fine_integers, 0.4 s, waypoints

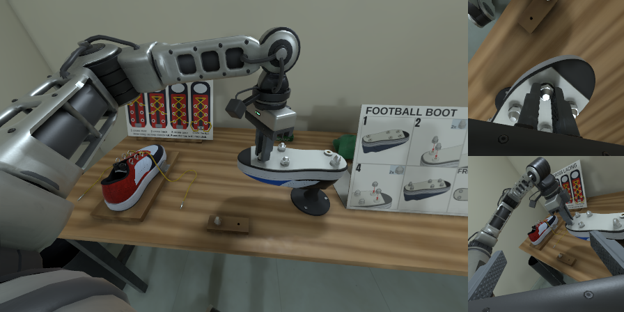R 299 -191 340, 28 95 -16, 88 -32 -37, 110. L 430 98 190, 0 0 -100, 67 74 0, 16. Base. Camera 119 35 428, 72 32 -62, 41 -91 0
29874,-19129,33977,-16694,-8133,-10653,11000,43043,9768,19022,-11228,-29319,11,1553,0,0,0

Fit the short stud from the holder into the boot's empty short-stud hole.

29878,-19101,33953,-16695,-8136,-10655,11000,43047,9785,19048,-11423,-29244,13,2553,2,0,-4
